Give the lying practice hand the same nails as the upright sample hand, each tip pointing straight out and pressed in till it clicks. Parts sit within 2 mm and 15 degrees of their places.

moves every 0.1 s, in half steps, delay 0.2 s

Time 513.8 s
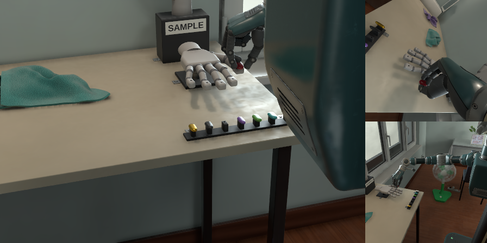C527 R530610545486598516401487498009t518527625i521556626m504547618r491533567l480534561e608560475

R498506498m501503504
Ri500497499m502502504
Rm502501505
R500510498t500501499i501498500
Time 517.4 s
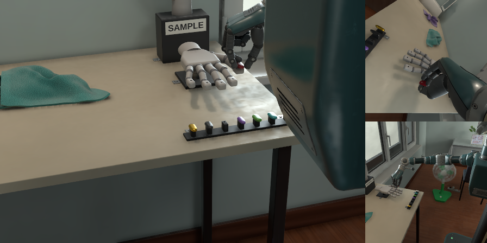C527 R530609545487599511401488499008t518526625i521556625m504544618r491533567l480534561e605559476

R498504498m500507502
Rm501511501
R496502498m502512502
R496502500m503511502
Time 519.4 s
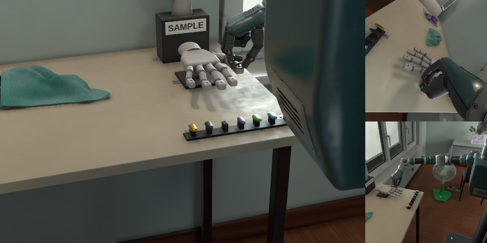C527 R530610546488599511401488499005t517532623i522559626m505546615r491533567l480534561e604559476

R498504498t502497501i498491498m496501504
R496498500t502500500i498492499m501492497
Rt501503500m502490495
R496500498t500505499i499501501m503491493
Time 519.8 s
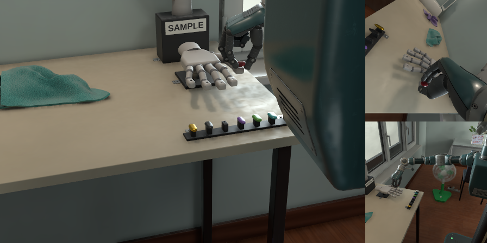C527 R530610546488599510401488499013t518525625i521550623m501556624r491533567l480534561e604559476

Rt500508498i500509503m502488490
Rt499510498i501512504
Rt498509499i501506502m500499500
Rt496508499i501500499m500505505
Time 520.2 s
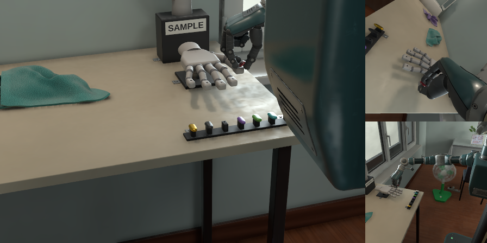C527 R530610546488599511401488499007t519526624i520554625m505543615r491533567l480534561e603559476

Rt495506500m500511509
Rt494503500m500514510
R498502496t496498501m500510507
R499500490t499492501m500499499
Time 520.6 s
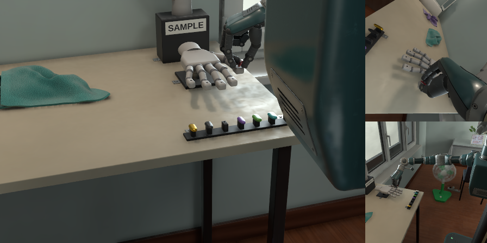C527 R529610546488599511401488499007t516531625i521556625m505549621r491533567l480534561e603559476

R505498482t503486501m500492495
R512498469t508483501m500492494
R520500459t509490500m500495496
R527504449t502504499
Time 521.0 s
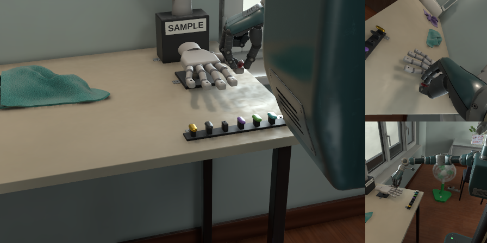C527 R530610544488599510401488499016t515522626i521556625m505550621r491533567l480534561e605559476

R533512442t498511499e567508479
R535522442e565508475
R531530444t498506499
R524538451
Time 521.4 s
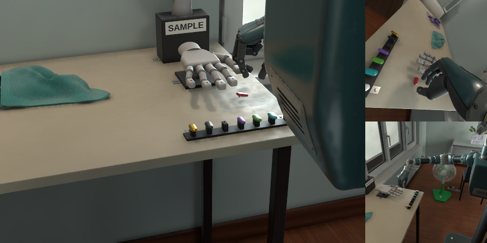C527 R536611533488599511401488499013t519523625i521556625m505546618r491533567l480534561e619561472

R514536459
R507532472
R503524484
R500512492
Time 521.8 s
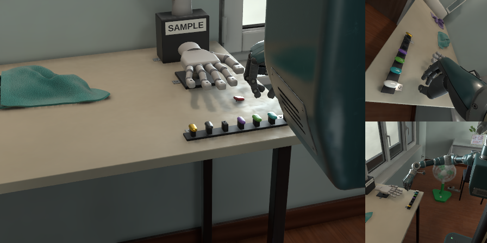C527 R541620523488599511401488499009t518527624i521556625m505546618r491533567l480534561e629565467

hold
hold
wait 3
R500496500
hold
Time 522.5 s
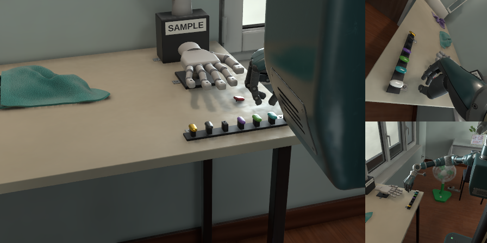C527 R542622522488599510401488499009t518527624i521556625m505546618r491533567l480534561e630566465

R498498498
hold
Rt500499500i500502500
hold
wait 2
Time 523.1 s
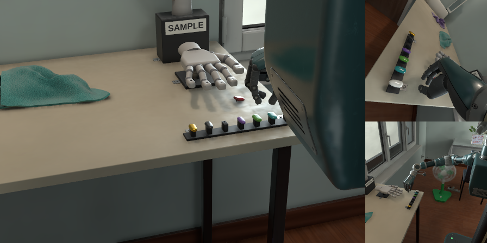C527 R542622522488599510401488499010t518527624i521557625m505546618r491533567l480534561e630566466

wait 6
R502474492512498499500
R507454484522494499500
R522458457530494498500
R535480430534494498500e578476458
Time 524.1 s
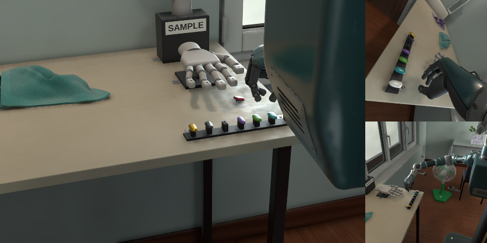C527 R542618522488598516401488497011t518526624i521558625m505546618r491533567l480534561e632565465

R538494424532492498500
R531500434526492499500
R520512453520494499500
R511520471516496499500
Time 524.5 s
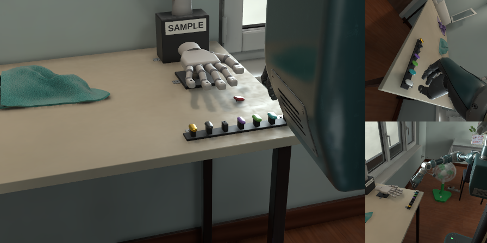C527 R549614509488592538401491489011t518526624i521558625m505546618r491533567l480534561e647560457

R503516486
R500504494
R500500498500500500500
hold
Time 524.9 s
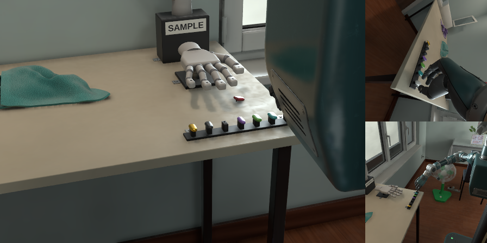C527 R551617504487588546401492486011t518526624i521558625m505546618r491533567l480534561e652561451

R498500498
R498510498
R498520498
R498522500
R498516500
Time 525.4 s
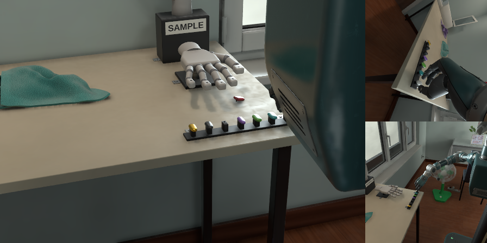C527 R552618504487588546401492486011t518526624i521558625m505546618r491533567l480534561e652561451

hold
R500502496
hold
hold
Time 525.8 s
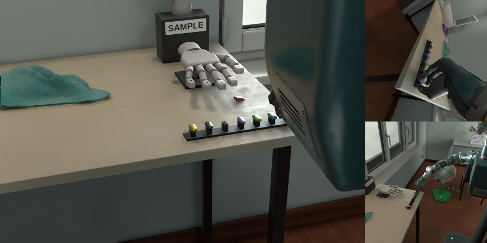C527 R552621505487588546401492486011t518526624i521558625m505546618r491533567l480534561e652563451

Rt500504500i500496500
hold
Rt500503500
hold
Rt500502500i500498500
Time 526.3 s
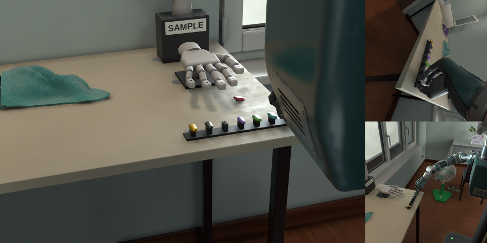C527 R552622505487588546401492486007t518529624i521556625m505546618r491533567l480534561e652563451

Ri500497499
Rt499503500i500496499
Rt499504500
Rt500505499
hold
